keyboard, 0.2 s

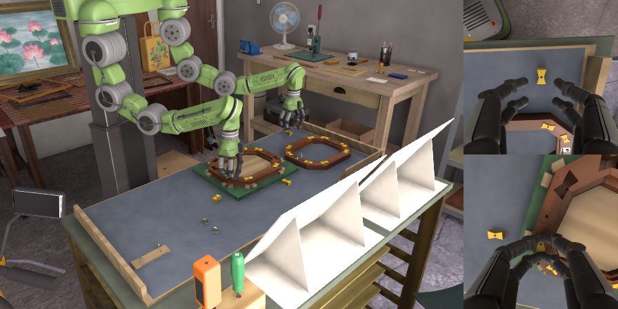R -14 690 1167, 1 100 0, 46 0 89, 0, tips 19 -4 144, 18 5 145, -18 4 145, -18 -4 145. L 265 698 1609, 1 100 0, 80 -1 59, 41, tips 19 28 146, 18 -28 147, -18 -29 147, -18 28 147. Base. Camera 1633, -1 46 89, 100 2 0

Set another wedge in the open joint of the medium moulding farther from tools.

R> d3 r28 s1 thumb 0 -21 16 index 0 25 25 middle 0 25 24 ring 0 -25 24 L> f11 w2 x10 thumb 0 -5 0 index 0 6 0 middle 0 5 0 ring 0 -6 0
